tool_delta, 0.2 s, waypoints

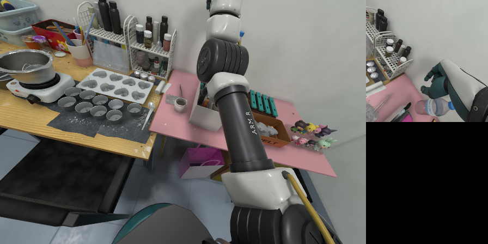R 117 73 597, -2 100 8, -27 -8 96, 6, tips 15 32 125, 15 62 126, 6 43 74, -9 40 66, -21 39 59. Base. Head -38 36. Camera 429, 17 78 61, 98 -21 0

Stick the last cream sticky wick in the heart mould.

R503501500500500500500t500500500i500500500m500500499r500500499l500500500 B494488500
